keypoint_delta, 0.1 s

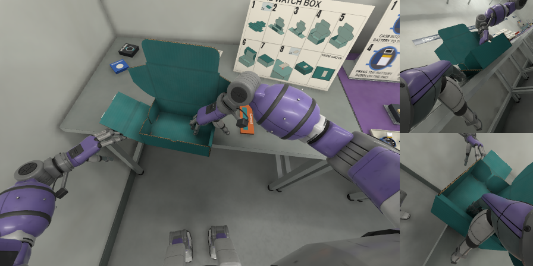R 39 512 299, 16 99 -1, -98 16 13, 96, tips 15 -13 123, 21 105 125, 3 107 125, -12 107 122. L -306 551 254, 50 75 43, -57 66 -48, 96, tips 15 12 123, 21 -106 124, 4 -105 125, -12 -107 121. Base. Head -6 60. Camera 1389, 0 87 50, 100 0 0

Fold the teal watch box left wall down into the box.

R498508500507496497508503497t500500500i500501500m499506500r500500500 L501488508501500496503501495t500500500i500500500m499498499r500500501 B500500500
